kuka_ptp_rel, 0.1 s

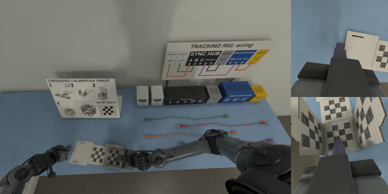R joints 10 27 -71 101 6 -39 28, 358 49 20, 50 50 -70, 71 -71 0, 0. L joints 40 41 -55 70 -47 -18 45, 589 270 37, 36 -28 -89, -71 -71 -6, 0. Torso joints 547. Base. Camera 215 -40 845, 41 -31 -86, -60 -80 0

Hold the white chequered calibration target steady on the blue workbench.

R: PTP_REL {A1 0.00, A2 -0.04, A3 0.00, A4 -0.12, A5 0.01, A6 0.08, A7 -0.01}
R: GRIP(0.3)
L: PTP_REL {A1 -0.36, A2 -0.42, A3 -0.18, A4 -0.74, A5 0.84, A6 0.08, A7 -0.41}
